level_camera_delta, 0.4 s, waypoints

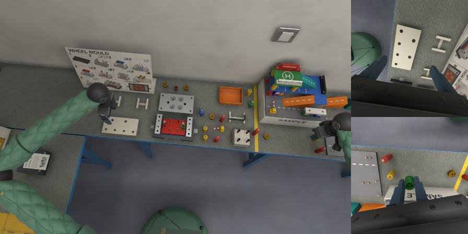R 680 1097 308, 0 100 0, -98 1 -19, 22. L -317 1076 429, 0 100 0, 11 0 99, 102. Base. Camera 1248, 0 94 35, 100 0 0

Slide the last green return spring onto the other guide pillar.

R352500518499469501478 L500500500 B500500500
